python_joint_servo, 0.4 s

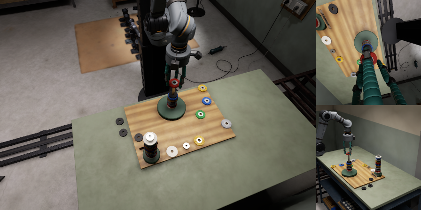R joints 36 -34 12 113 -17 64 44, 493 -103 258, 1 0 -100, -90 -44 -1, 56. Torso joints 806. Base. Camera 1012 -372 914, -53 19 -83, 33 94 0
arm.servo_j([0.631, -0.594, 0.207, 1.970, -0.302, 1.123, 0.767])
arm.gripper.move(0.056)
torso.move(0.806)
base.move(0.000, 0.000, 0.000)

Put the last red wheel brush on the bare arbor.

arm.servo_j([0.632, -0.596, 0.225, 1.995, -0.285, 1.071, 0.784])
arm.gripper.move(0.050)
